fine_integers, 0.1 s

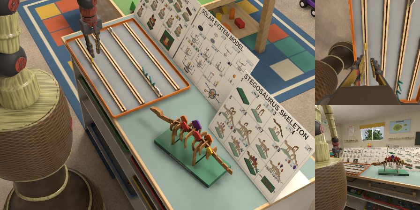R 301 383 112, 1 -1 -100, 91 42 0, 20. Camera 462 -1217 1466, 5 67 -74, 100 -9 -1
30057,38270,11151,16918,26323,-132,2000

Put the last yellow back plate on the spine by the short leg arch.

28165,41270,9277,17148,26341,-19,2000
